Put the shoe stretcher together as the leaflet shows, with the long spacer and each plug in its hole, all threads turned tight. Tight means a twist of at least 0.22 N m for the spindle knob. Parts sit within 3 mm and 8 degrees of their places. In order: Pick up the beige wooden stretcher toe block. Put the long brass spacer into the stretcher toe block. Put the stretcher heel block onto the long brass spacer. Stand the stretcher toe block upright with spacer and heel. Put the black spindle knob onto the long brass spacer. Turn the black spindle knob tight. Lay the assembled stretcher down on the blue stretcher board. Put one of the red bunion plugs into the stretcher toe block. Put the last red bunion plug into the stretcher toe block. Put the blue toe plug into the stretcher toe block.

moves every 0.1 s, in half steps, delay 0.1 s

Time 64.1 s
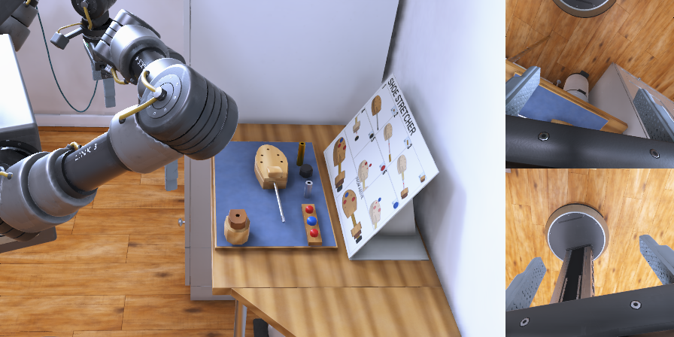C538 R467685484500600500540500408110e485613423 L429684549500600500460500592110e410608610

hold
B505500505
B518500518
B534501534
B546502547
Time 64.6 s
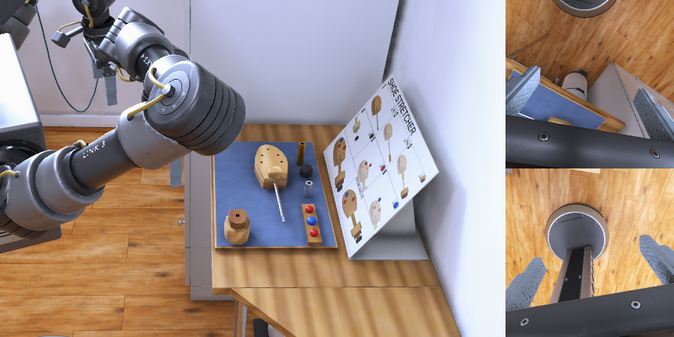C538 R473684490501600501545501411110e495613432 L431683553501600501455500589110e411608615

R512504513 B551502551
L503502508 B551502550
R496498500 B542502542
B526501527
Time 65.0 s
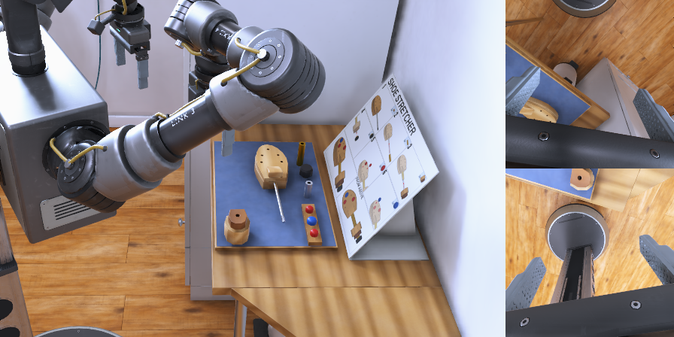C538 R491685515500600500556500417110e516613454 L442685571500600500444500583110e411608626

hold
R493496489 L493496489
hold
hold
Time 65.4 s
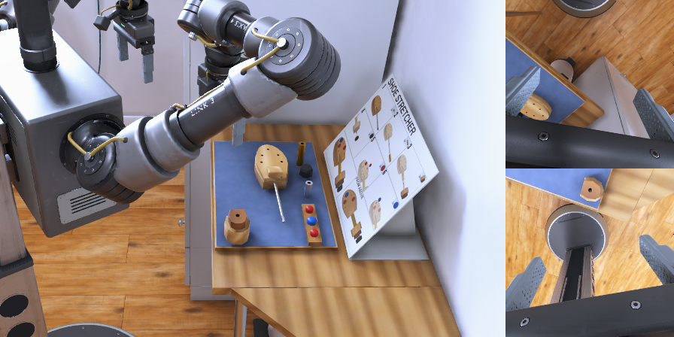C538 R493685518500600501558500419110e524613463 L442684573500600500442500581110e411608630

hold
hold
hold
hold
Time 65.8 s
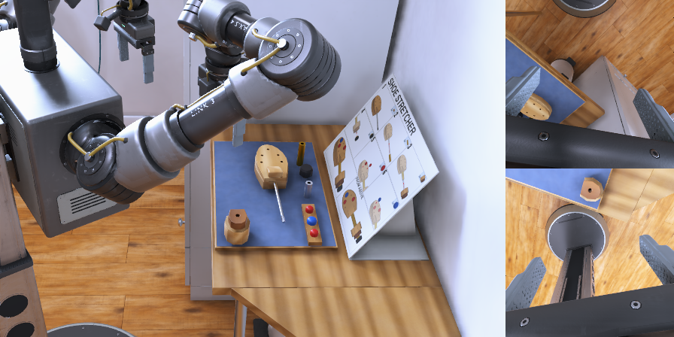C538 R494685519500600500558500419110e524613463 L442684575500600500442500581110e411608630

hold
hold
hold
L519514504500494500500e509498493
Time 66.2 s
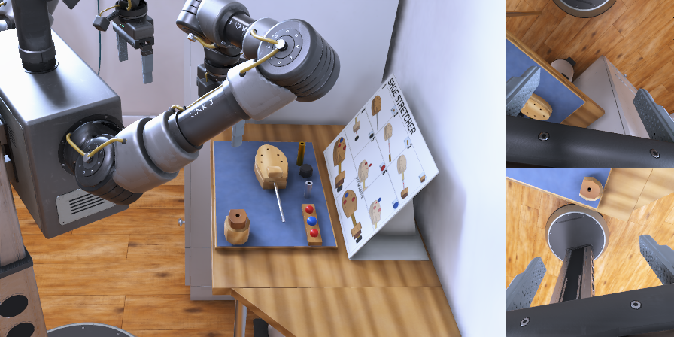C538 R493685519500600500558500419110e524613463 L442684574500600500442500581110e411608630

L539528505500486500500e520500486
L564546505500476500500e542514483
L581556508500470500500
L591564512500466500500
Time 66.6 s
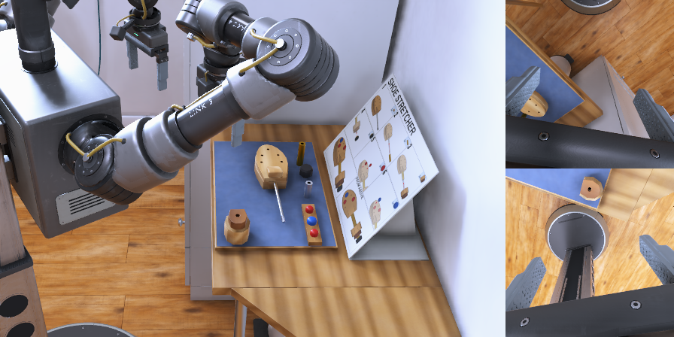C538 R493685519500600500558500419110e524613463 L451691575500600500433500574110e415608628

L591566514500466500500
L592568513501466498500e561532476
L593568511501464498500e558528469
L593564511501464498500
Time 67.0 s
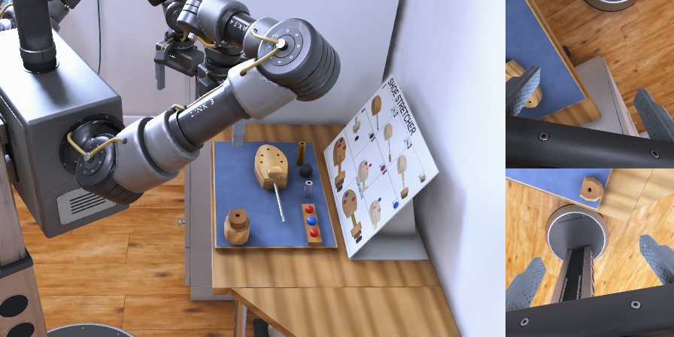C538 R494685519500600500558500419110e523613463 L469704578499600500417499556110e430617625

L593566511499464497500
L595568512499464497500
L595568512501464498500
L593568511501466498500
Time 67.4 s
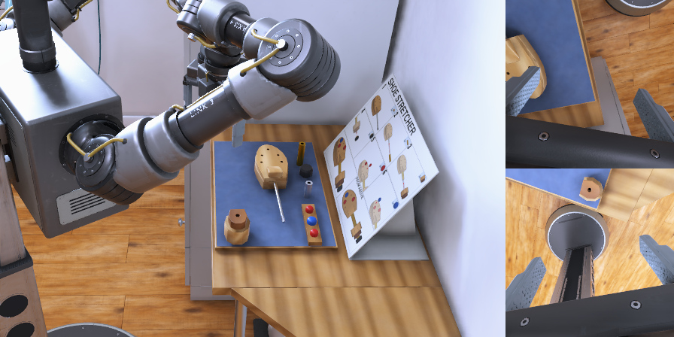C538 R494685519500600500558500419110e524613463 L491719581499600500405499531110e445629617

L593566511501466498500
L593566511501464498500
L593566511501464498500
L591566512499466497500
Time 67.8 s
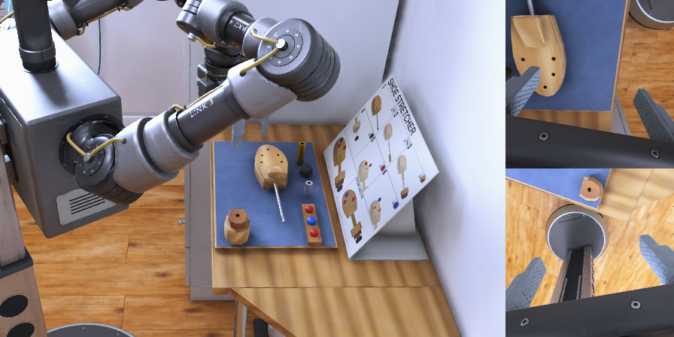C538 R493685519500600500558500419110e524613463 L507731583499600500401499510110e453639611

L584562510499468497500
L568548507501474498500
L549534503501482498500
L525516501
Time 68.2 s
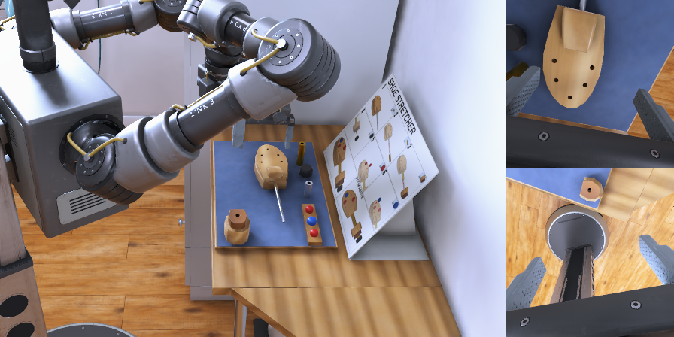C538 R494685519500600500558500419110e524613463 L523742585499600500401499489110e464655596

L509506501
L502500501
hold
hold
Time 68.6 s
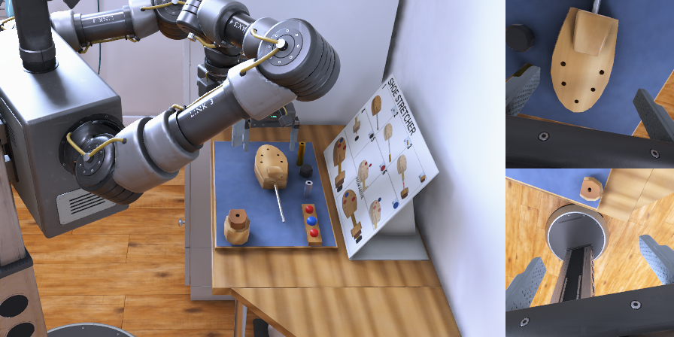C538 R493685519500600500558500419110e524613463 L524743585500600500401500488110e464656595

L508514498
L514530499
L514548499
L512556503
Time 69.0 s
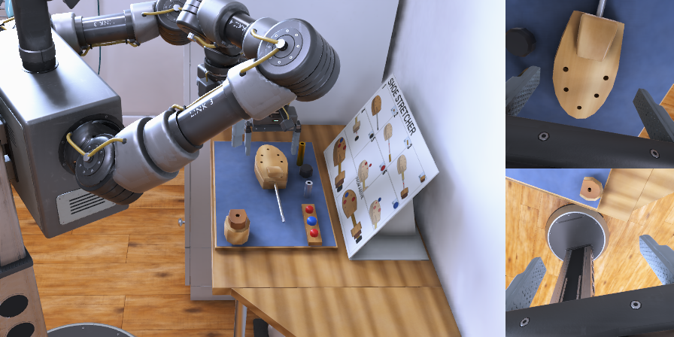C538 R493685519500600500558500419110e524613463 L526747585500600500401500488110e465659593

L507560500
L502554501
L500542500
L500528500
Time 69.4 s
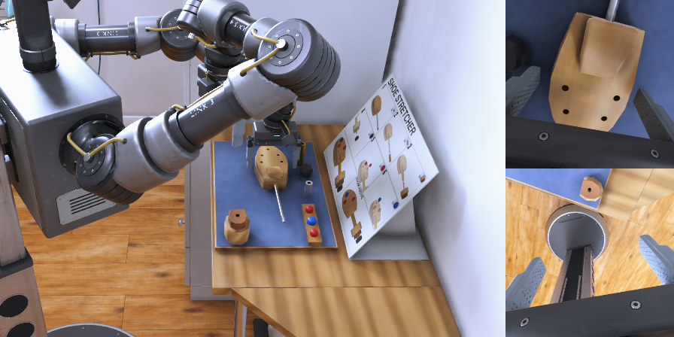C538 R494685519500600500558500419110e524613463 L527759585500600500401500488110e467669589

L498514499
L500504500
hold
L500500500498500499460
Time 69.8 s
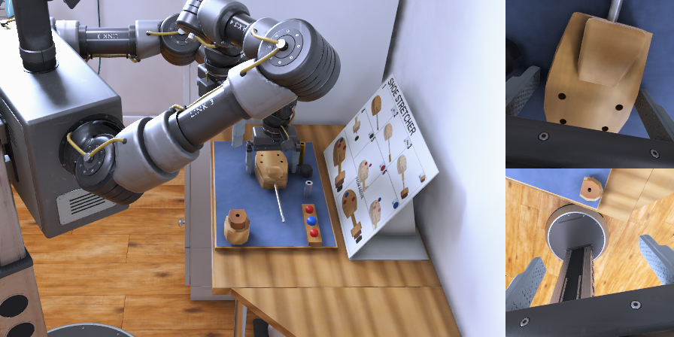C538 R494685519500600500558500419110e524613463 L527761585500600500401500488110e467670589

L500500500500500500460
L500500500500500500460
L499500497500500500460
L500500500500500500460
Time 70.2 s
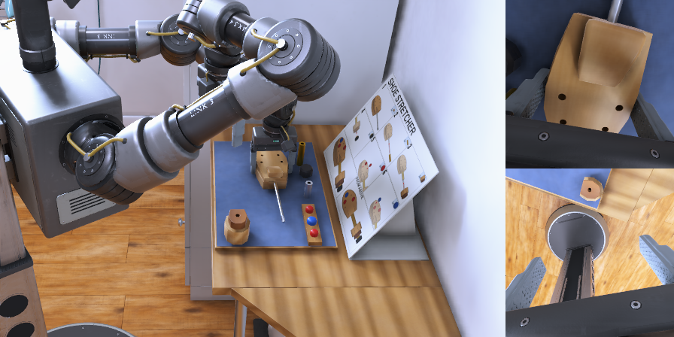C538 R494685519500600500558500419110e524613463 L527761585500600500401500488088e467671589

L500500500500500500490
L500500500500500500490
L500500500500500500490
hold
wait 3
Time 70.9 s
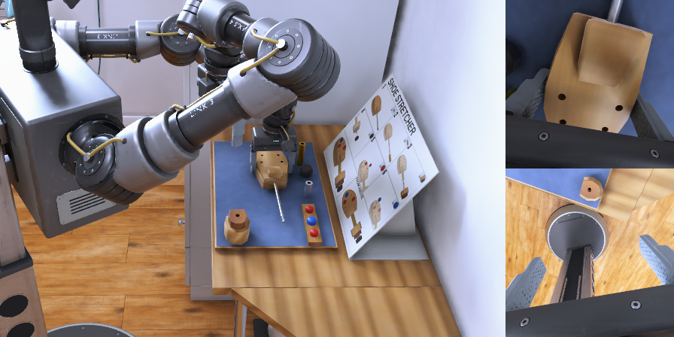C538 R493685519500600500558500419110e524613463 L527761585500600500401500488087e467671589

L497474501498500499500
L494452499495496497500
L481438493487490487500e470456605
L466434487478484475500e445474660
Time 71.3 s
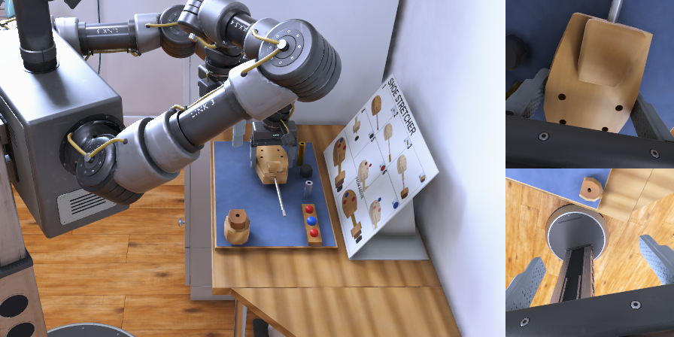C538 R494685519500600501558501419110e524614463 L526755584503600497401503485087e465665598

L460438486468480467500e424494680
L454452484463476464500e409512667
L449466479458474466500
L447468476456476465500
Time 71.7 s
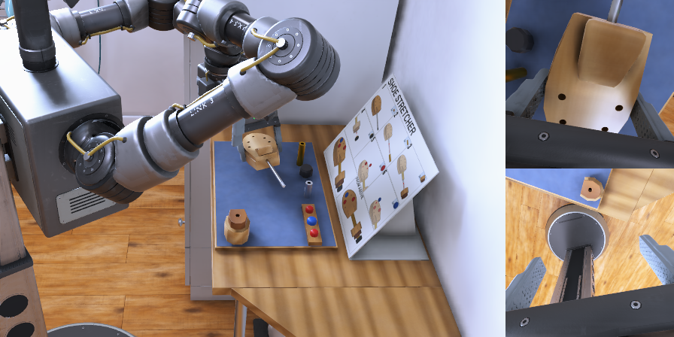C538 R493685519500600500558500419110e523614463 L517745581529593477408521467087e448666631

L450466475453478465500
L448468478451478469500
L448470481450480470500
L448470481450482470500
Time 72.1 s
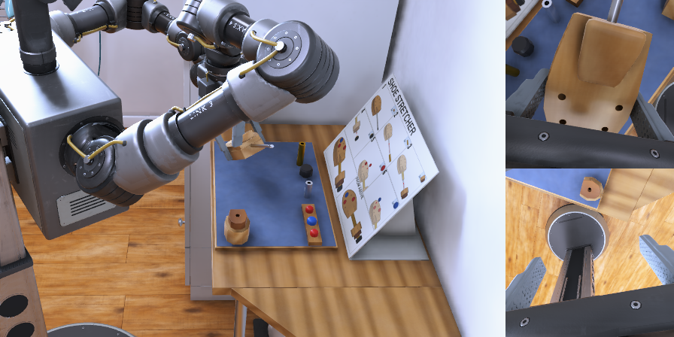C538 R494685519500600500558500419110e523614463 L508739577551575459419526448087e432677647

L451474480447484471500
L453474481446486473500
L457480486446488473500
R500500500500500500460 L460482488446490473500
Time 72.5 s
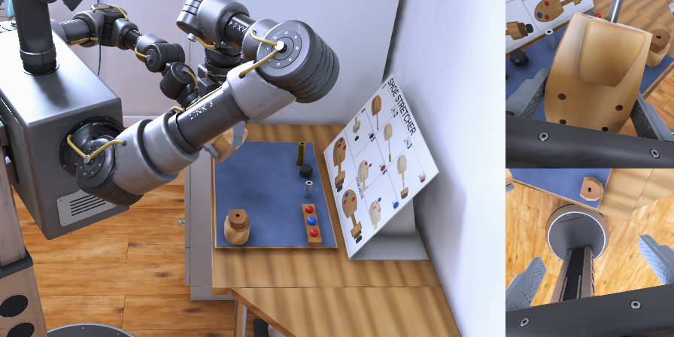C538 R494685519500600500558500419110e523614463 L499734573568546443430519431087e409696657

R509510512502506501460e502494504 L468492491447492476500e409598486
R522522529504516505460e500494507 L476498493449494477500e425588474
R539538548505526508460e503496515 L485508498457494479500e446574470
R554552567507536511465e507510523 L493514500468496483500
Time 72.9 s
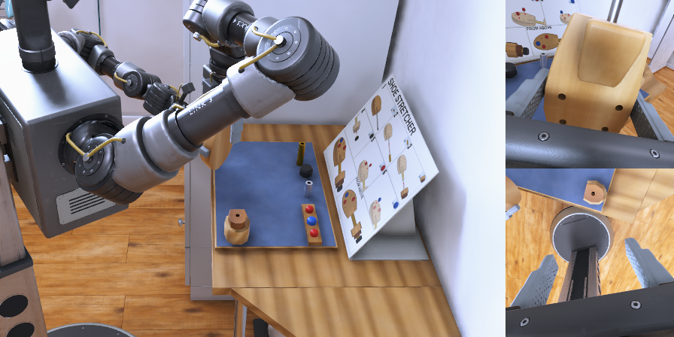C538 R497689524497600502550504414065e524613464 L492733572577509437436503423087e389719653

R563558579508540514500e521530536 L499510502480498491500
R565560583508542514500e535550544
R565562583507544516500e540560547
R565562583507544516500e537562547
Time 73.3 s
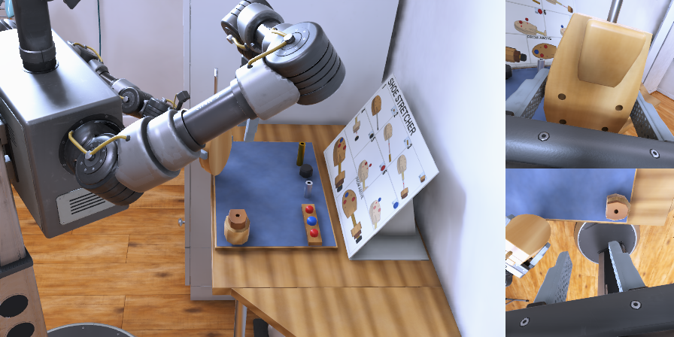C538 R508699538490599508527510404044e527618470 L492735572578500437437499422087e386724651

R564562584507544516500e532562549
R564560584506544517500
R561560585505542519500
R564562584503542518500
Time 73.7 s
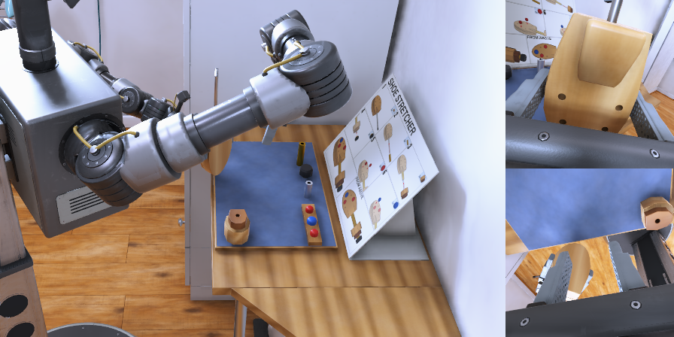C538 R521711555481597515496515401044e533631481 L492735572578500437437499422087e387723651

R564562584502542520500
R564560584501542522500
R564560584501542522500
R563560586499542521500
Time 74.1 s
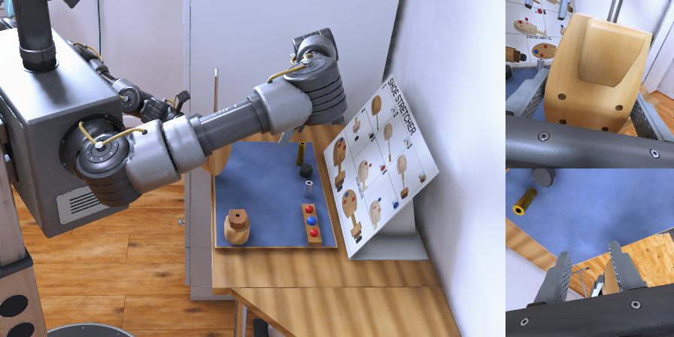C538 R536725574472593523463512408044e535647498 L492735572578500437437499422087e387723651

R562560583498540522500
R559560581497540524500e457572612
R550548569498532520500e451566603
R537534552499524513500e452564585
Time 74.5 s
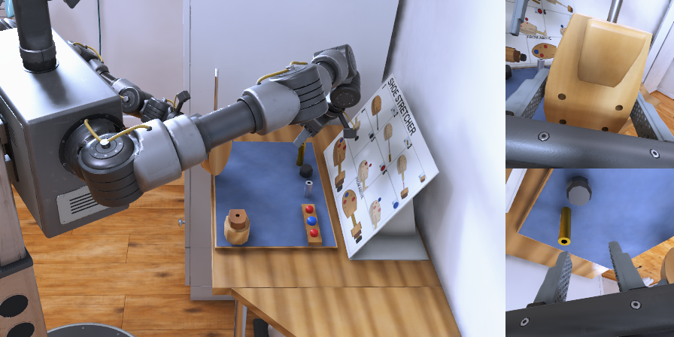C538 R546736587465589529441503419044e530658514 L492735572578500437437499422087e387723651

R521516531500514507500
R508506514
L499498497
hold
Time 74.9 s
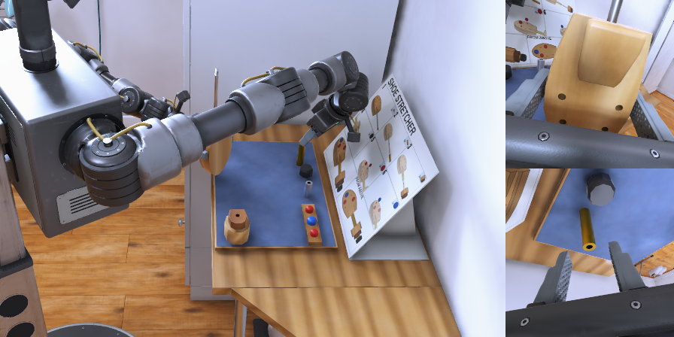C538 R550739593463588531434499424044e523667526 L492735572578500437437499422087e387723651

hold
R491514507
R486528512
R481542517
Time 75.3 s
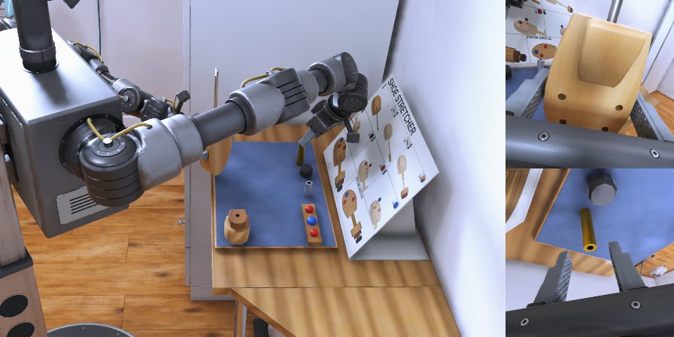C538 R549741594463588532434500425044e523668526 L492735572578500437437499422087e387723651

R483544518
R485538514
R489526510
R495512504503500499500
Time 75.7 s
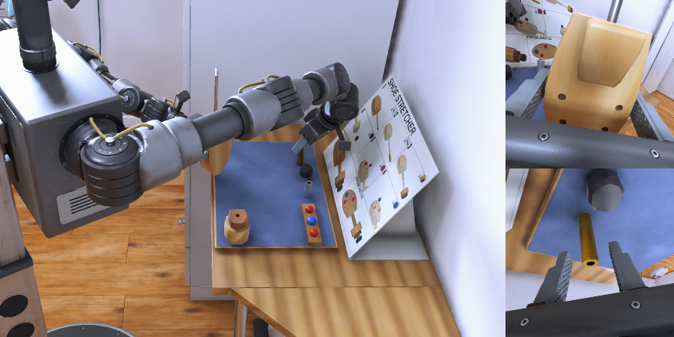C538 R546749597463588531434500424044e521674529 L492735572578500437437499422087e387723651

R497504501
hold
R500498500500500500460
R500498500500500500460
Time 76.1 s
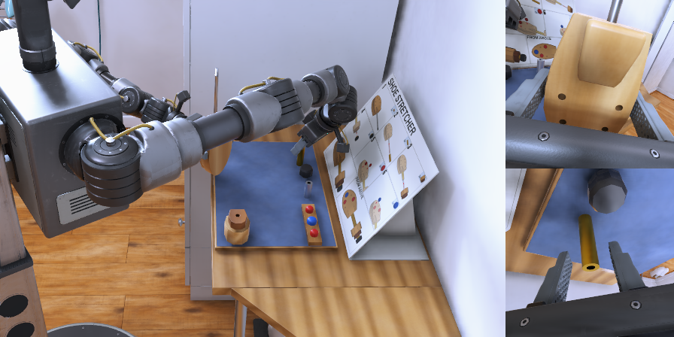C538 R546750597463587532435500424044e521674528 L492735572578500437437499422087e387723651

R498498499500500500460
R498500499500500500463
hold
R500500500
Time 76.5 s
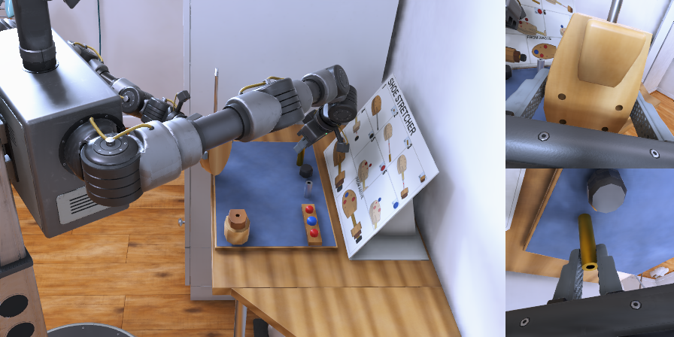C538 R546750597463587532435500424017e521674528 L492735572578500437437499422087e387723651

hold
hold
R498476499
R492450498500496500500
R477420491499486497500
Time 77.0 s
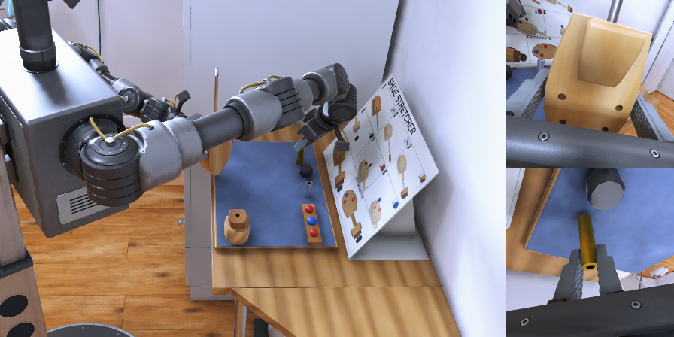C538 R546747597463587532435500424017e521674528 L492735572578500437437499422087e387723651

R459406483499474495500e505418484
R443398478497466494500e500408484
R436400474496462495500
R435402473496460495500
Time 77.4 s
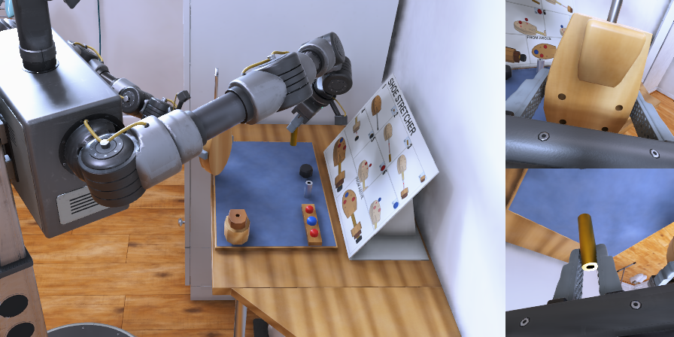C538 R536727593461589523452502412017e523653524 L492735572578500437437499422087e387724651

R436402474497460498500
R434402475497460498500
R434402475497460498500
R434400475497460501500
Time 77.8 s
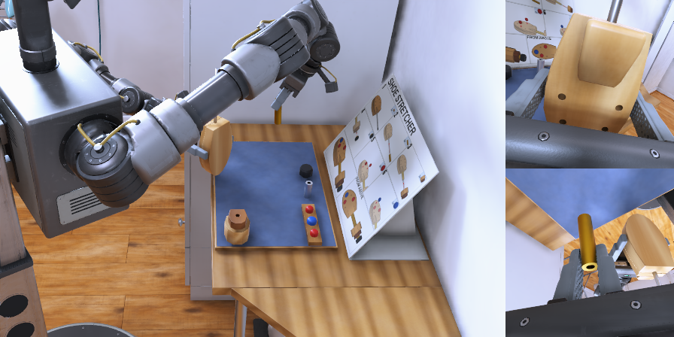C538 R524710589459590512475501403017e519640522 L492735572578500437437499422087e387724651

R435400476499460502500
R435400476498458503500e439416497
R436400474498458503500e435418492
R436400474497460505500e437424488
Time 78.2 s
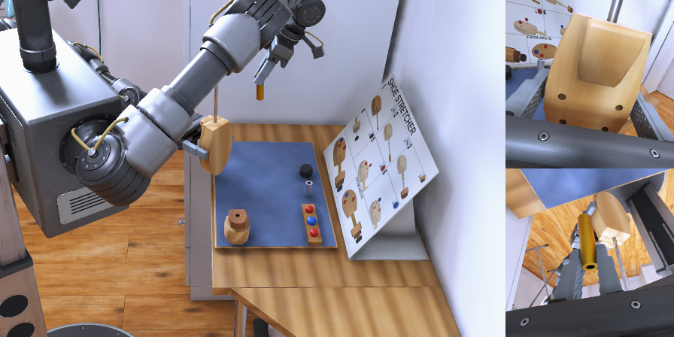C538 R510688584457590497506500400017e505619521 L492735572578500437437499422087e387724651

R434400475499460506500e440432483
R438404475499462506500e448442481
R443410475499464506500e458454480
R456428481499472506500
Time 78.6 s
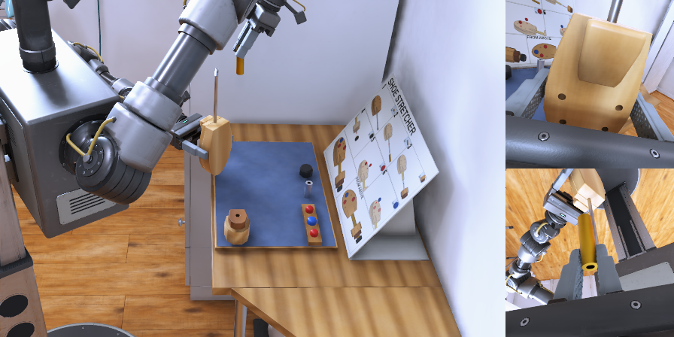C538 R498668579456589484533499405017e494606517 L492735572578500437437499422087e387724651

R469450486499480506500
R484472495
R494490499
hold
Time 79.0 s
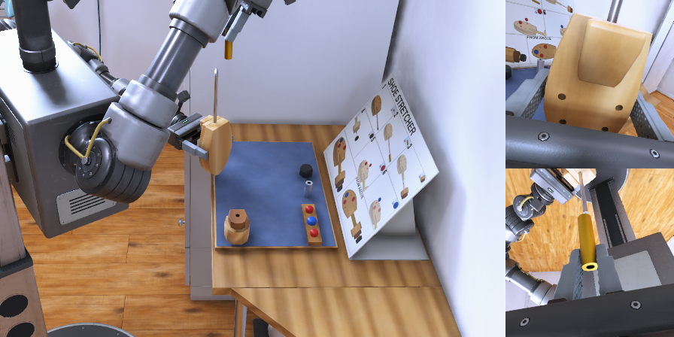C538 R494662577456587480541499409017e491604517 L492735572578500437437499422087e387724651

hold
hold
R483504493
R469510486
R465516484
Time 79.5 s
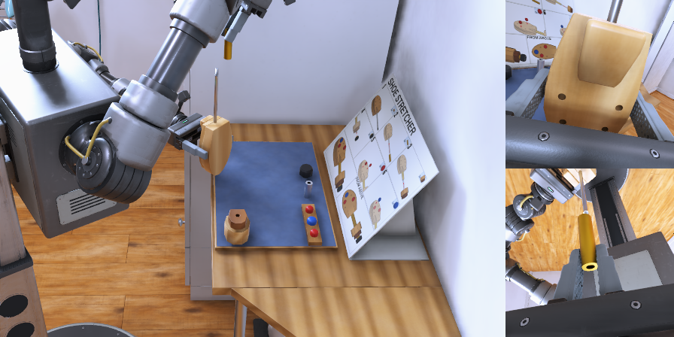C538 R492663576455587480541499409017e491603515 L492735572578500437437499422087e387724651

R477518488
R487518495502500501500
R497514498
R500510500
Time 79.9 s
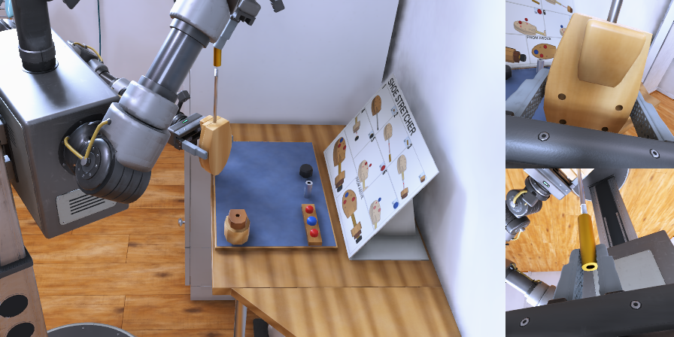C538 R487666575455587480541500409017e492602513 L492734572578500437437499422087e387724651

R500510500
R498510499
R498510499
R500506500
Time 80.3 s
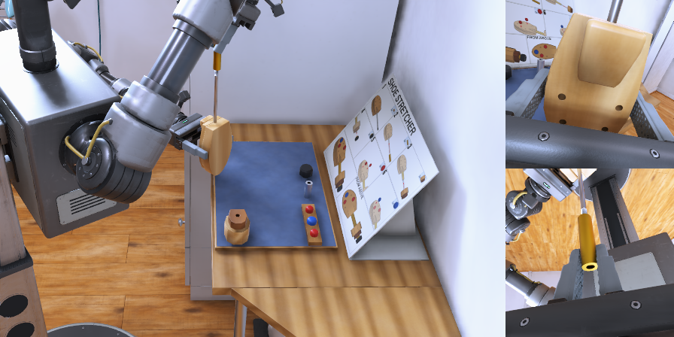C538 R487668575455587480541500409017e493603513 L492735572578500437437499422087e387724651

hold
hold
hold
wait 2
R502504492506500501500
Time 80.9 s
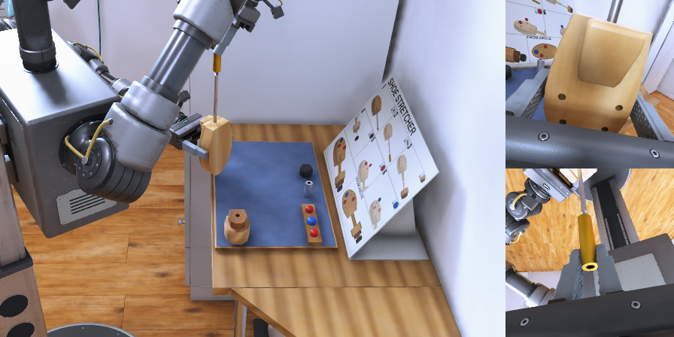C538 R488669575455587480541500409017e494603513 L492735572578500437437499422087e387724651

R504510489510500503500
R504512489
R501514494
R498516499500500500500
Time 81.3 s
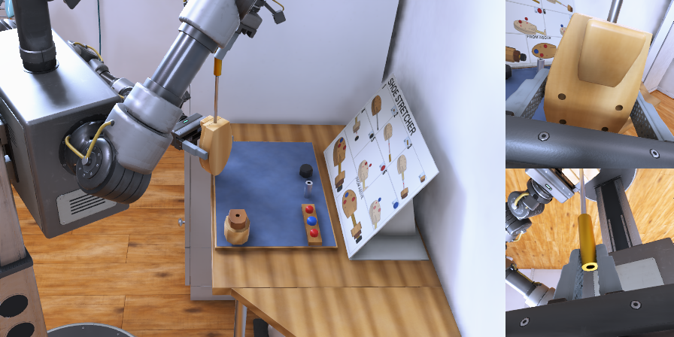C538 R488671573454587484541505409017e497603510 L493735572578501437437499422087e387723651

R497516501
R500510500
hold
hold
